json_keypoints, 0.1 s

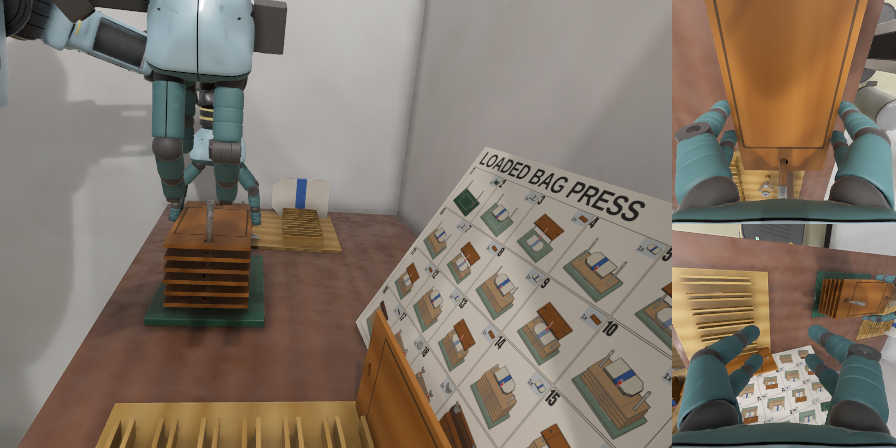R 449 -248 265, -4 38 -93, -10 92 38, 49, tips 19 -33 131, 19 33 131, -19 33 131, -19 -33 131. L 404 140 117, 0 0 -100, -100 -8 0, 109, tips 19 63 130, 19 -62 131, -19 -62 131, -19 63 131. Base. Camera 517 -639 333, 10 96 -27, 99 -7 10
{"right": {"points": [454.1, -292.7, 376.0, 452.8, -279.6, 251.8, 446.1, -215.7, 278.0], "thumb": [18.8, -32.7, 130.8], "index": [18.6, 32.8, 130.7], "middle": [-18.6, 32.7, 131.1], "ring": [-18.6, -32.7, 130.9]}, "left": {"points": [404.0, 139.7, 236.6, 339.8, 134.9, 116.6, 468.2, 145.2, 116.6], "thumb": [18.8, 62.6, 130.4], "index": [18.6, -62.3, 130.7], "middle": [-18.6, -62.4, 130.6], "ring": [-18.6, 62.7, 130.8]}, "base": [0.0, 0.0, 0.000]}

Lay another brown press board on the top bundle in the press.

{"right": {"points": [453.9, -292.6, 376.2, 452.6, -279.7, 251.9, 445.8, -215.4, 278.3], "thumb": [18.8, -33.2, 130.9], "index": [18.6, 33.1, 130.8], "middle": [-18.6, 32.9, 131.1], "ring": [-18.6, -32.9, 131.0]}, "left": {"points": [403.6, 139.7, 239.6, 338.0, 134.8, 119.6, 469.3, 145.4, 119.7], "thumb": [18.8, 68.1, 129.5], "index": [18.6, -68.3, 129.8], "middle": [-18.6, -67.9, 129.7], "ring": [-18.6, 68.2, 129.8]}}
